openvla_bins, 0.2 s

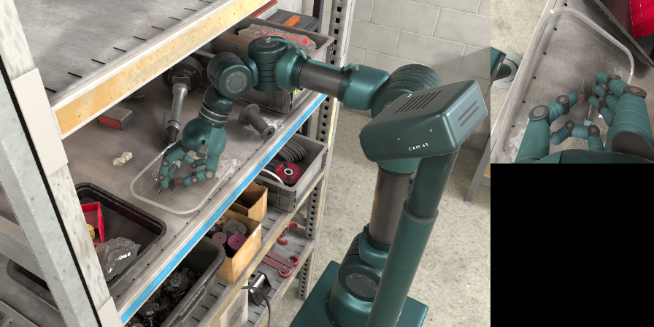R -125 37 997, -38 84 38, -92 -34 -18, 21, tips 0 0 139, 35 43 147, 12 43 147, -12 36 147, -35 -22 97. Camera 688, 0 -76 -65

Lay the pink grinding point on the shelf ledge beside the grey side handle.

128 128 128 128 128 128 74 128 127 127 128 128 128 128 128 128 128 128 128 128 128 128
